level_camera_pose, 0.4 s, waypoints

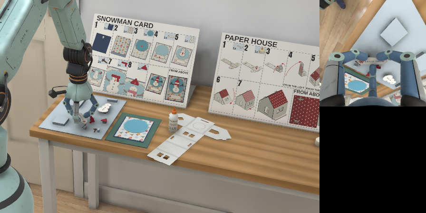R -226 978 1566, 0 100 1, 7 -1 100, 26, tips 0 -21 132, 17 8 132, -20 11 133. Base. Camera 1014, 3 50 86, 100 -5 0
R444745642500600501507499600026t500500500i500500500m500500500 B500500500

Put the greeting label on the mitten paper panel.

R457745639500600500565500576011i497500499m505498498
